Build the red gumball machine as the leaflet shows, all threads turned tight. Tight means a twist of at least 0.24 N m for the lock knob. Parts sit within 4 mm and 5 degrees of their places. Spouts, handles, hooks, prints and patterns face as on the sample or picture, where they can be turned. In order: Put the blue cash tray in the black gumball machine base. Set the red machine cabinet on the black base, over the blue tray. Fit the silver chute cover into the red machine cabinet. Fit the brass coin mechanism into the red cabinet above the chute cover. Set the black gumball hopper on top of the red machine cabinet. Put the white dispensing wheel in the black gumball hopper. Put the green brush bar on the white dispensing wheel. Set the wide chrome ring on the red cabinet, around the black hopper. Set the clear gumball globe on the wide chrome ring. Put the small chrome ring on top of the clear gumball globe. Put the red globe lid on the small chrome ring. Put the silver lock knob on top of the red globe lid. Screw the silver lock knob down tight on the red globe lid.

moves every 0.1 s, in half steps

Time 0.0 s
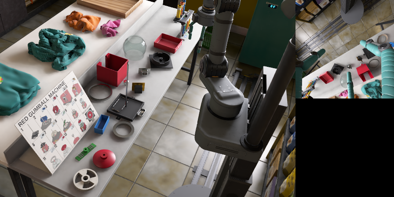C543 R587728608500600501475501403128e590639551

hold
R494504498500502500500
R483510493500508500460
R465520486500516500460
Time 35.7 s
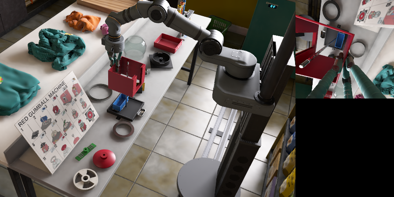C543 R475777603501600501419501442009e526674588

R506614500
R506602500
R506584500
R504556499
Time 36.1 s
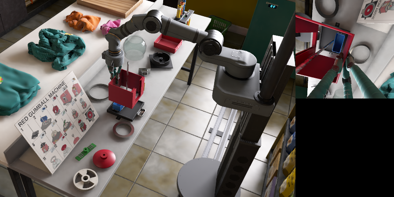C543 R475798603501600501419501441009e522688589

R505532497
R505512497
hold
hold
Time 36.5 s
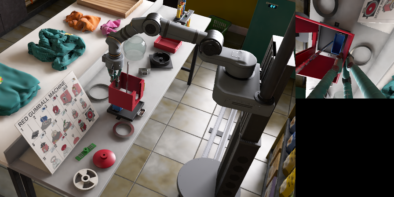C543 R475801603501600501419501441009e521692589

R504496499497500495500
hold
R504496501497500497500
hold
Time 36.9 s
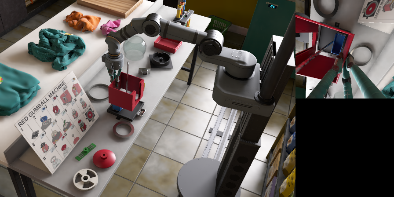C543 R475801603501600500419501441009e521693590

R504494499497500497500
hold
hold
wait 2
R507494498
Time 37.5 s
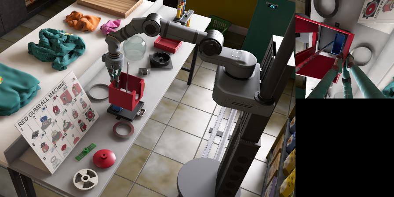C543 R475801603501600499419501441009e521693590

R509494498
R507494498497500495500
hold
hold
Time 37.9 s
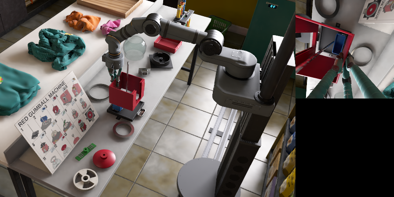C543 R476801603502600499419501441009e521694590

hold
R504502499
R506512500
R506528500501500496500
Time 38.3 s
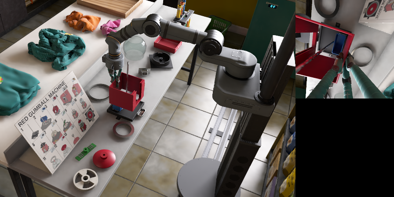C543 R476802603502600499419501441009e521695591

R506540500502500494500
R506546500
R504540499499500496500
R504528499
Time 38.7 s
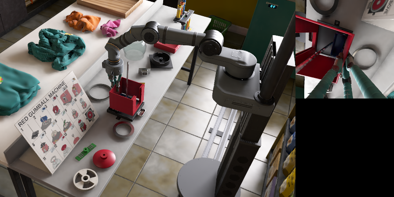C543 R476812603504600500419503441009e521705590

R505516497
R501506496
R495498494
R495494494
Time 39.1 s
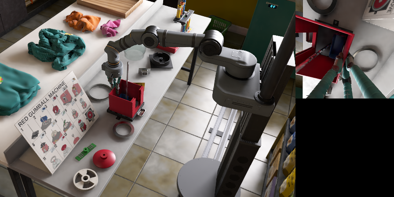C543 R476815603504600500419503441009e521710589

R497494497
hold
hold
hold
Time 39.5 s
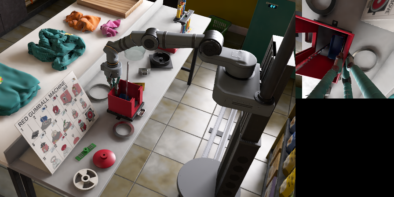C543 R475815603504600500419503441009e521712589

hold
R507496498498502499500
R509496498498502501500
R509494498496500501500
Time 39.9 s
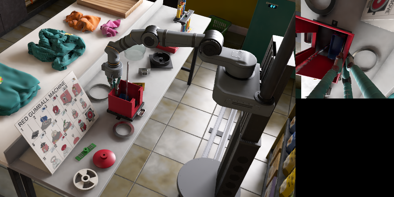C543 R475816603502600500419501441009e521709589

R507494498496500501500
R507496498
R507496498498500499500
R505500497
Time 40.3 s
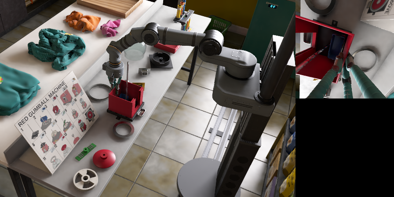C543 R475816603499600499419499441009e521706590

R505504497
R505506497
R502504499
hold
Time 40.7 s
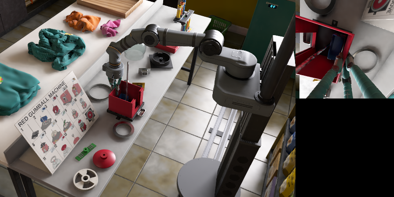C543 R475817603500600499419500441009e521708590

hold
R500496500499500498500
hold
hold
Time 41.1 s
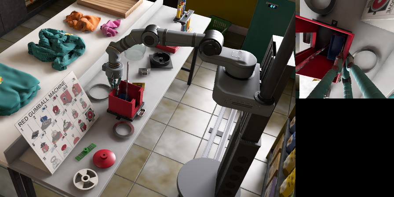C543 R475817603501600499419500441009e521709590

hold
R502500499500500500518
hold
hold
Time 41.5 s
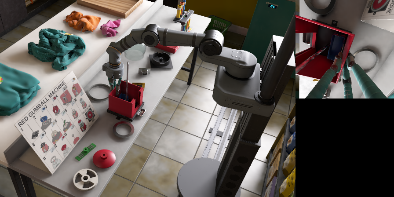C543 R475817603500600499419500441018e521708590

hold
hold
hold
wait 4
R498502501499500502500
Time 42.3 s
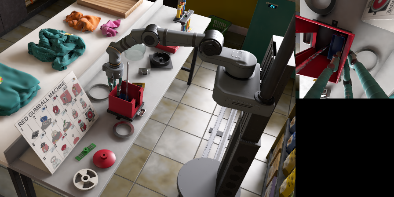C543 R475817603500600499419500441027e521708590

R496502501
hold
hold
R502490499
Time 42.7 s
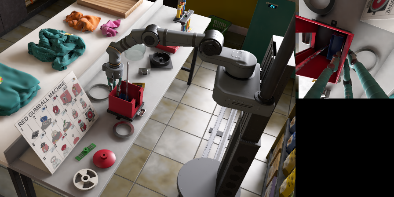C543 R475817603500600499419499441027e521709590

R504476499
R502448501
R499422502500498500500
R498402508498488499500
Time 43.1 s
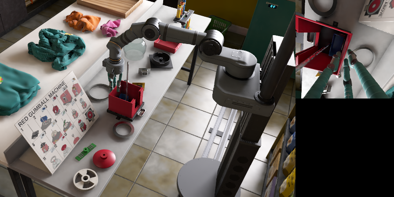C543 R475807603499600499420499441027e521697591

R499398516499476498540
R500414537501468498540
R502438559501462498540
R504466587500456500540
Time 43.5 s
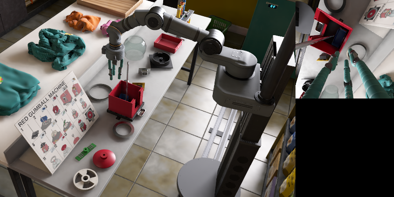C543 R475789610500600499435499424041e524686595

R511488605498452499538
R533500609500450500500
R556506601500450500500
R581506588500448500500
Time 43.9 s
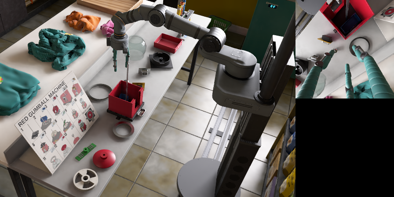C543 R481788632500600499466499406077e530689609

R593506575500448500500
R592504558500454500500
R582504542500462500500
R559502527500472500500
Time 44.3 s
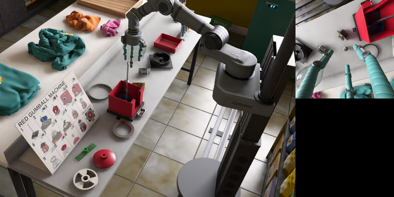C543 R500789646500600499499499400079e540679620

R537502515501482498500
R515500506
hold
hold
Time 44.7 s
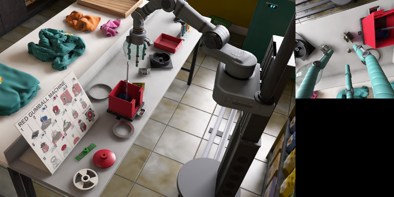C543 R505789648500600500508500400079e542677622

hold
B500499500
B499491500
B496478500
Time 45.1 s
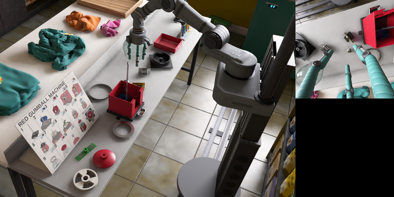C543 R505789649501600500507500400079e542677623

B493462500
B492450500
B491444500
R501502502 B491445500
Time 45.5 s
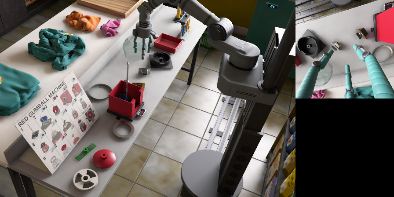C543 R515789670500600500507500400079e550677641

B492452500
B493463500
B496478500
hold
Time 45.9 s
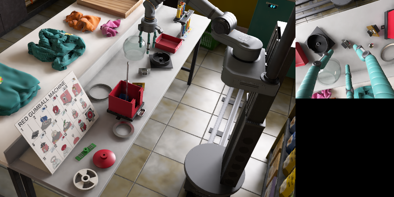C543 R521789683500600499507499400079e557677657

hold
hold
hold
hold
